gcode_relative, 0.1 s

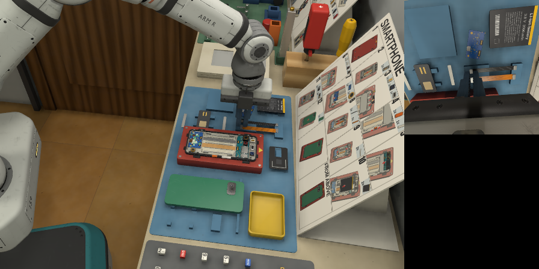R 673 61 20, 0 0 -100, 94 -33 0, 6. Base. Camera 428 -581 681, 15 67 -72, 98 -20 2

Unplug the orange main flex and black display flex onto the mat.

G91 G1 X0.6 Y0.3 Z-0.1 A0.0 B0.0 C0.0 S13.5
